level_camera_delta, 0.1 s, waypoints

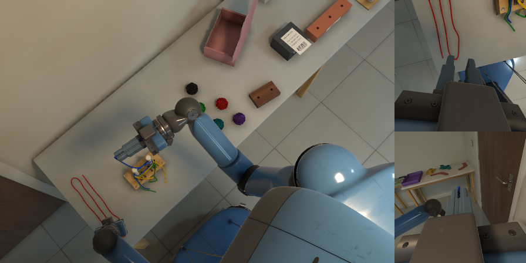R -211 1023 255, -83 6 -56, -56 0 83, 2. L -293 1399 92, -9 96 26, 94 0 34, 22. Base. Camera 2366, 0 95 30, 100 0 0

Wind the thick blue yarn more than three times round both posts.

R425538488499500501498 L500500500500501500500 B500500500
